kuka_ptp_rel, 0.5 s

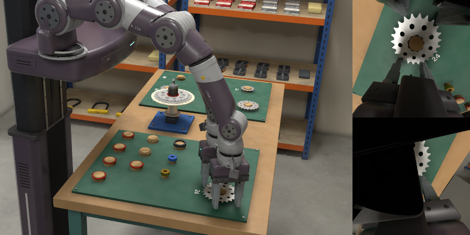R joints 3 79 13 56 -1 30 -121, 550 -218 18, 1 -1 -100, 87 50 1, 51. L joints -36 100 -12 48 -1 44 -23, 492 -120 14, 0 1 -100, -86 -51 -1, 51. Torso joints 911. Base. Camera 757 -1353 793, -27 86 -42, 95 32 4

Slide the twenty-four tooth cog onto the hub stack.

R: PTP_REL {A1 -0.27, A2 -3.36, A3 0.90, A4 2.75, A5 -0.02, A6 -0.31, A7 0.28}
R: GRIP(48.0)
L: PTP_REL {A1 -0.01, A2 -3.82, A3 0.64, A4 4.47, A5 -0.02, A6 -1.31, A7 0.04}
L: GRIP(47.9)
